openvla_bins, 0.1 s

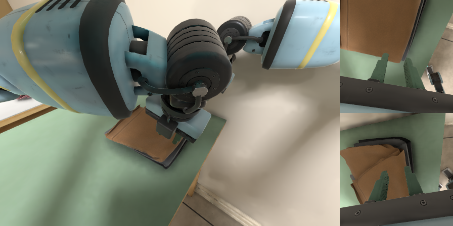R 106 -53 465, -20 62 76, 83 52 -20, 32. L -2 53 327, -15 54 83, 84 52 -19, 32. Base. Head -9 39. Camera 386, 0 -78 -63

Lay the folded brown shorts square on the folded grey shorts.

126 124 126 125 131 124 75 126 124 126 126 131 124 75 128 128 128 128 128
